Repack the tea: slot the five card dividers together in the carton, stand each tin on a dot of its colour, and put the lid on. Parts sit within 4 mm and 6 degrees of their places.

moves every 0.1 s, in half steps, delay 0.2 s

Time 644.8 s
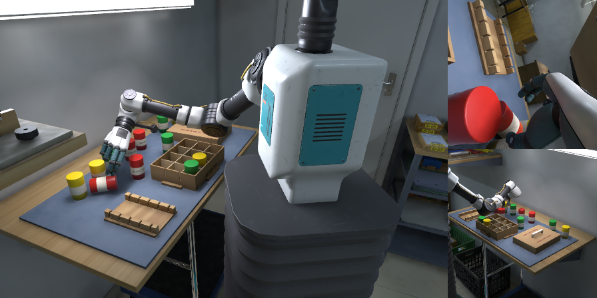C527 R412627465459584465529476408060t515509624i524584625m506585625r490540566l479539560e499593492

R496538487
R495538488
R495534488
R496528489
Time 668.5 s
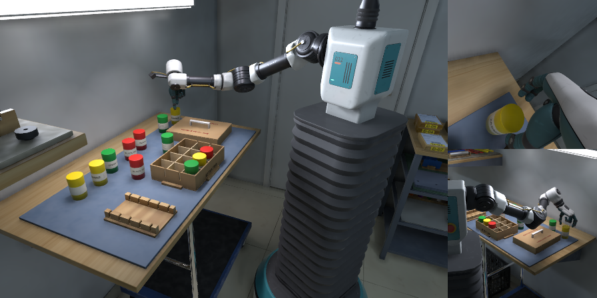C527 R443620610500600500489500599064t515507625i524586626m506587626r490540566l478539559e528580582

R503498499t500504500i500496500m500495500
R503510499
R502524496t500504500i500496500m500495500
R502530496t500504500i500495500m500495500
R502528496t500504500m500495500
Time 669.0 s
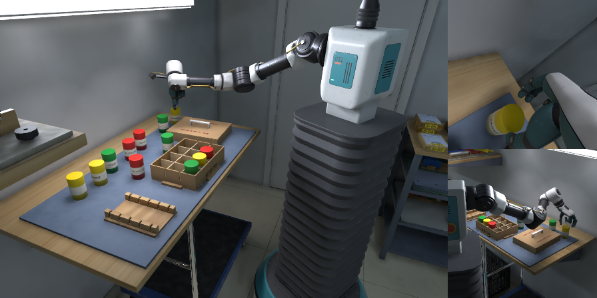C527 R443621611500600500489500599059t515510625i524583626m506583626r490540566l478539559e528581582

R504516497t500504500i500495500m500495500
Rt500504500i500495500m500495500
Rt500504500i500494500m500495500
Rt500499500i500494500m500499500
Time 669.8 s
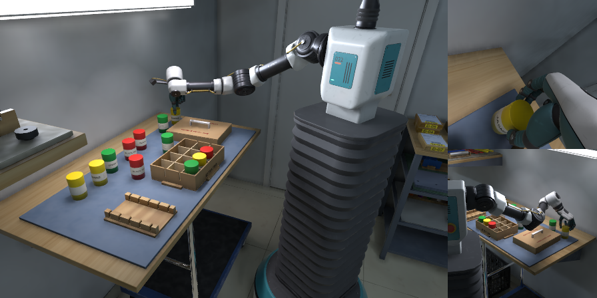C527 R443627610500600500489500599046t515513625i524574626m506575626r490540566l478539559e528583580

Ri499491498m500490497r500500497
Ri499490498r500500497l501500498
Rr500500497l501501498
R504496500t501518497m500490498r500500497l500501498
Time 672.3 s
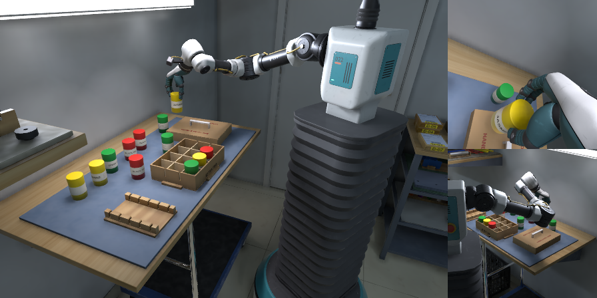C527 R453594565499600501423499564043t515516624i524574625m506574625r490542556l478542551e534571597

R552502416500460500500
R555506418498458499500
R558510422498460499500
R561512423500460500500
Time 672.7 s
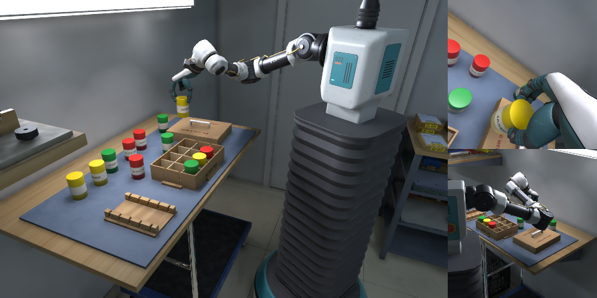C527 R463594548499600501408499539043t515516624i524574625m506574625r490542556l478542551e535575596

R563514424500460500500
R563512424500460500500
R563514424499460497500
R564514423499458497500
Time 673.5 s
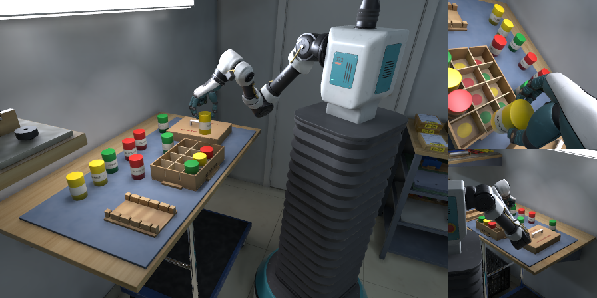C527 R488600519499600499401499483043t515516624i524574625m506574625r490542556l478542551e547605572

R526504471500484500500
R511500488
hold
R501498498501500498500
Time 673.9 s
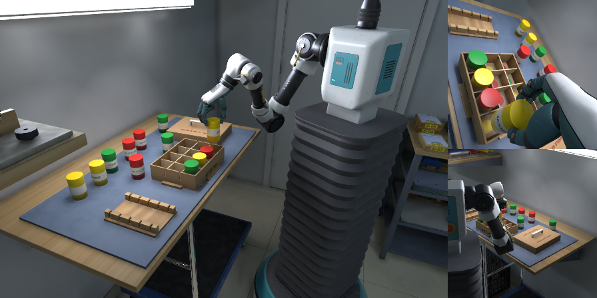C527 R495602511499600499405499467043t515516624i524574625m506574625r490542556l478542551e556615552

hold
hold
R503516495502500501500
R503534495504500502500
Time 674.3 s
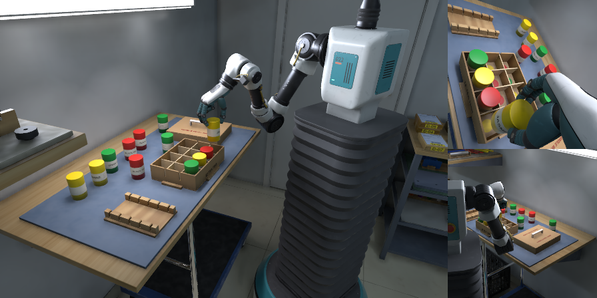C527 R495602511500600500406500467043t515516624i524574625m506574625r490542556l478542551e556615552

R503546495
R503542495
R504540497501500503500
R503540499
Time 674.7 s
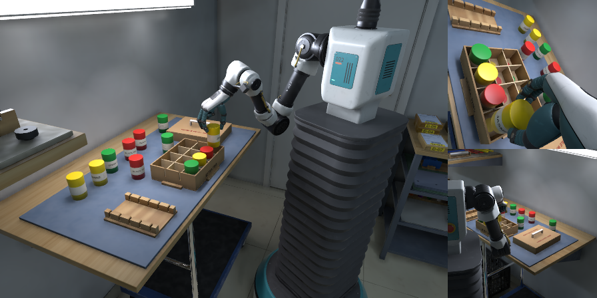C527 R495609510500600501406500467043t515516624i524574625m506574625r490542556l478542551e561618550

R503550499
R502556496
R502552496
R501538498
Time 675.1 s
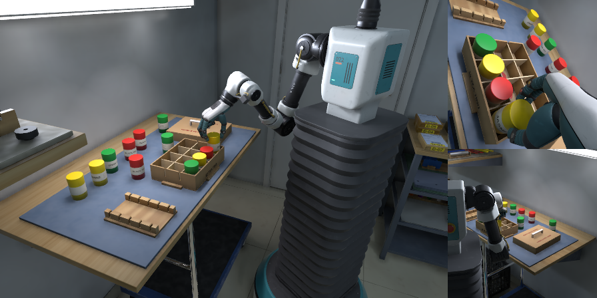C527 R495619510499600502406499467043t515516624i524574625m506574625r490542556l478542551e569620552

R501520498
hold
hold
hold
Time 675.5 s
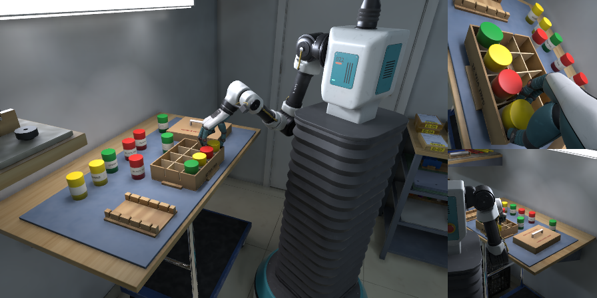C527 R495626510498600501406499467043t515516624i524574625m506574625r490542556l478542551e575621554

R502500496t501509499i499496500m500495499
Rt501500500i500499500m500499500
Rt500498500i500502500m500502500
R501500498t500496500i500504500m500504500
R501498498t500491500i500512500m500512500r500499502l500499501
R501490498t500491500i500512500r500497503l501498505
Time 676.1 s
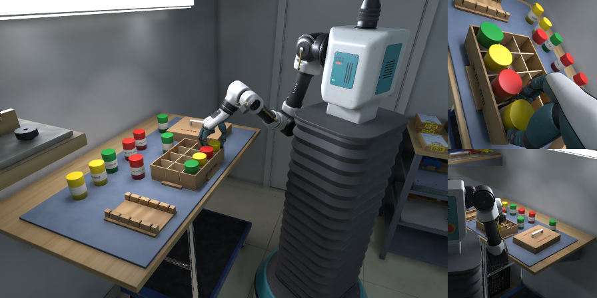C527 R495626510498600501406499467046t515514624i524575626m506575626r490542556l478542551e575621554

R501468498t500496500i500508500r500499506l500499503
R497448501500502500500i500502500m500502500r500499504l500498505
R479442523500512500500r500500503l500499504
R457448550500522500500r500500502
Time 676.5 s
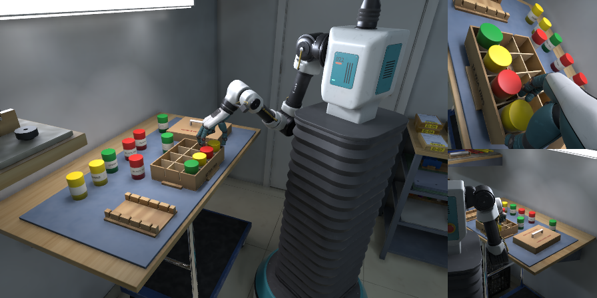C527 R495624510498600501406499467066t515506624i524587626m506587626r490540560l479540555e574621554

R436464573500532500500r500500502
R429480583500536500500r500500502l501500501
R427492586500538500500r500500502
R428498585500538500500r500500502
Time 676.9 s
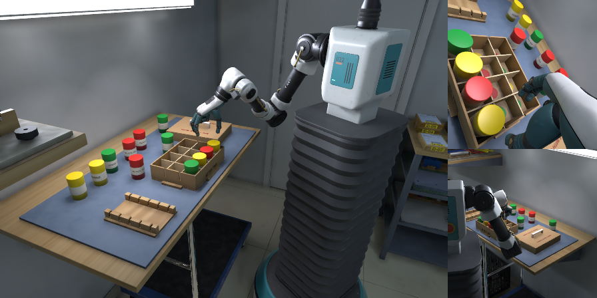C527 R488614519499600502402499480065t515507624i524587626m506587626r490540563l478539558e559612570

R428502580499538502500l500500501
R425504581499538502500
R424506583499538502500
R426506584500538500500
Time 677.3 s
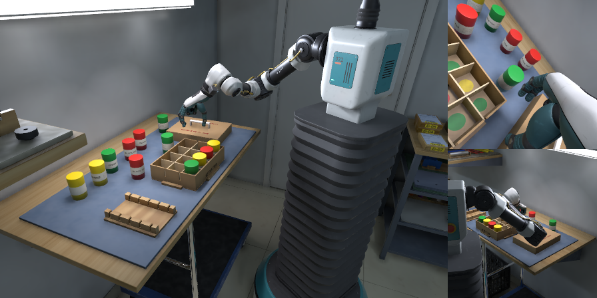C527 R473615537500600501400500506065t515507624i524587626m506587626r490540566l479539559e547590594

R426508584500538500500
R426506584500538500500
R426506584501538503500
R427506582501538503500
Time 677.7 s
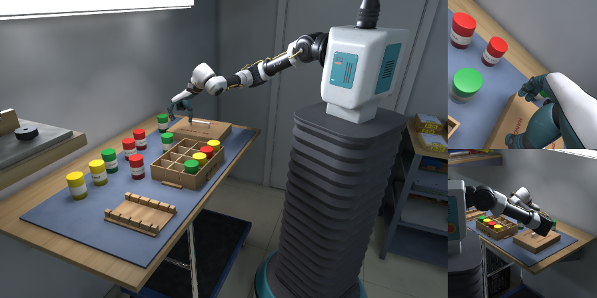C527 R457616555500600501405500533065t515507624i524587626m506587626r490540566l479539560e542580599

R429508583502538501500
R431508579500536500500
R441508568500530500500
R454506551502524501500
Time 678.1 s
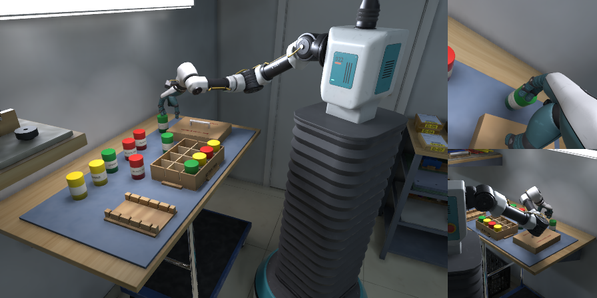C527 R442618572500600500418500557065t515507624i524587626m506587626r490540566l479539560e537585589

R477502527
R495498506
R504496497502500501500
hold
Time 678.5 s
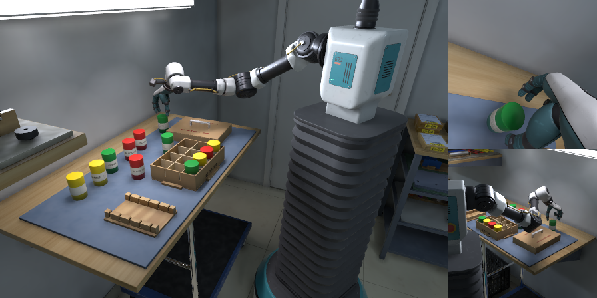C527 R432620584500600499429501570065t515507624i524587626m506587626r490540566l479539560e529586578

hold
R503512499t500505500i500496500m500495500
R501526498
R503532499t500505500i500496500m500495500
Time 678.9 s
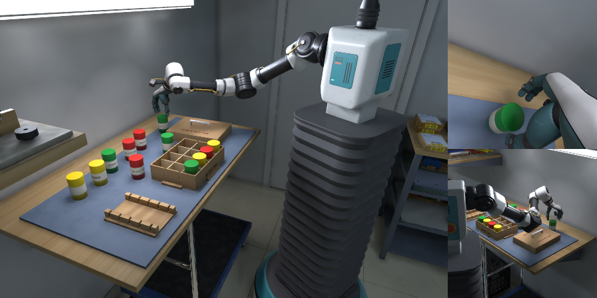C527 R432620584500600500429500570065t515507624i524587626m506587626r490540566l479539560e529586578

R503526499t500504500i500495500m500495500
R504516497t500504500m500494500
Rt500504500i500495500m500494500
Rt500504500i500495500m500494500
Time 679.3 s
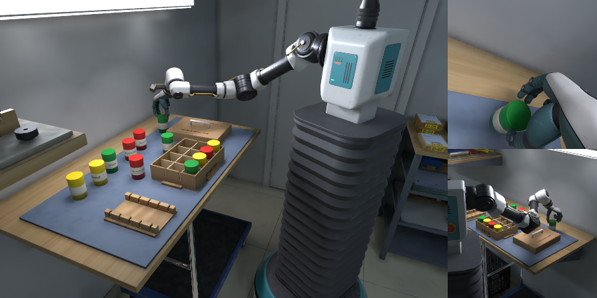C527 R431626584500600500429500570054t515512624i524582626m506581626r490540566l479539560e530588576

Rt500504500i500494500m500494500
Rt500499500i500494500m500499499
Rt500501500i500499500m500498499
Rt500508499i499497499m500496498r500500499l500500499
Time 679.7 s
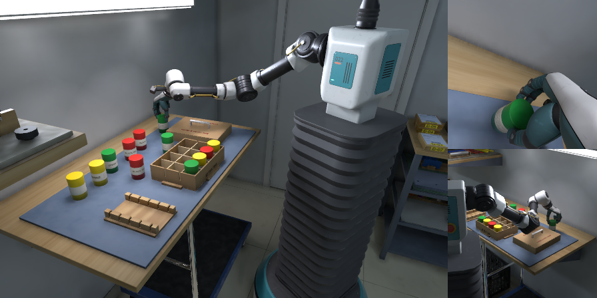C527 R431627584500600500429500570046t515515624i524576626m506575626r490540566l479539560e530589576

Rt501516498i499495499m500493499r500500497l500500497
Rt501520497i499492498m500491498l501500497
R503482499r500500497
R503456499t501519497i499491498m500490497r500500497l501501497
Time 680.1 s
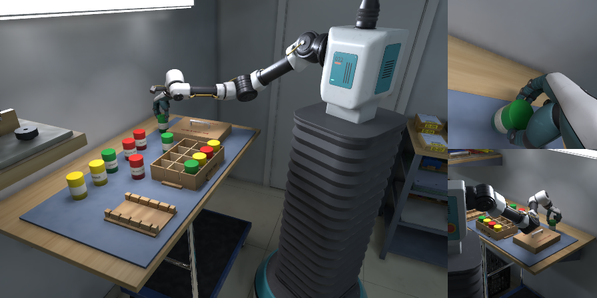C527 R431627584500600500429500570044t515515624i524574626m506574625r490540565l478539559e530589576

R502424501
R503400499r500500497
R511396488499496502500r500500497l500500498
R526410466499486502500
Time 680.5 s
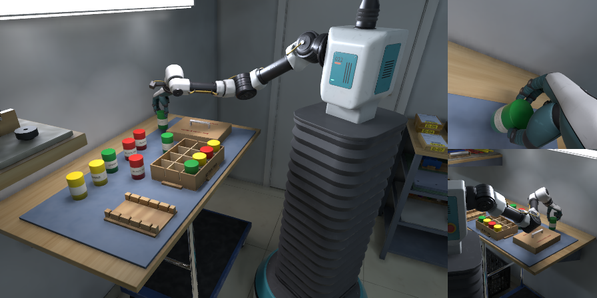C527 R431620584500600500429500570043t515516624i524574625m506574625r490540561l479540555e529586578

R544442444500476500500r500501498l500500498
R560470425500466500500
R569490412500462500500
R573498405499460497500r499501499l500501499
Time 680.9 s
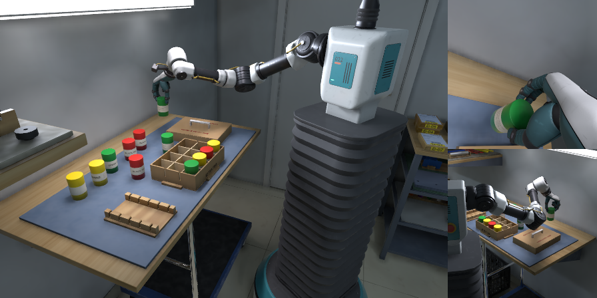C527 R435603578499600500423499564043t515516624i524574625m506574625r490540558l479540553e530580585

R572498402499458497500
R571498404498458499500
R571500404498458499500r500501499l500501499
R570500406499460497500
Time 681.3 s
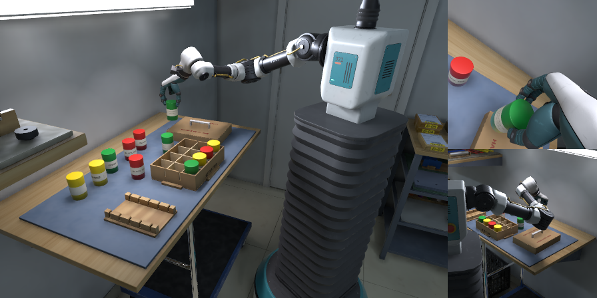C527 R449602560499600501409499541043t515516624i524574625m506574625r490541557l478541552e536574597

R570500403499460497500
R568498402498460499500
R568498402498458499500
R568498402500460500500
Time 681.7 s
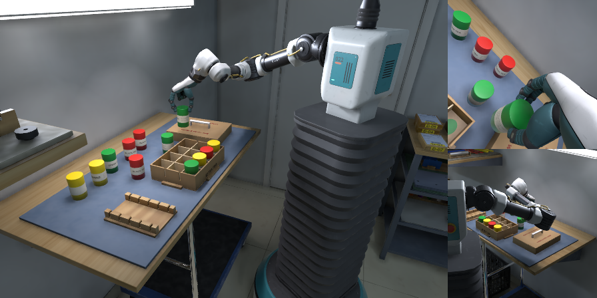C527 R464602542500600501401499513043t515516624i524574625m506574625r490542556l478542551e539576598

R563498411500464500500
R554498424500468500500
R537498449501478498500
R517498475
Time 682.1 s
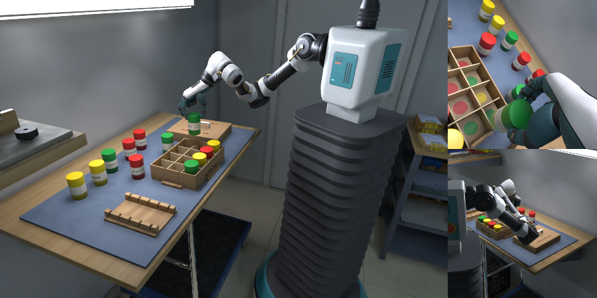C527 R477602523499600500401499486043t515516624i524574625m506574625r490542556l478542551e544600577

hold
hold
hold
hold
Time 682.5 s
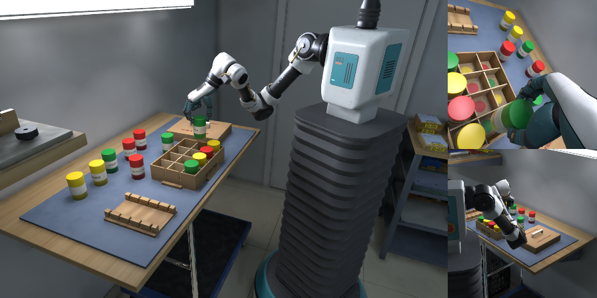C527 R482602517500600500403500476043t515516624i524574625m506574625r490542556l478542551e546607566

R503498495
hold
hold
hold
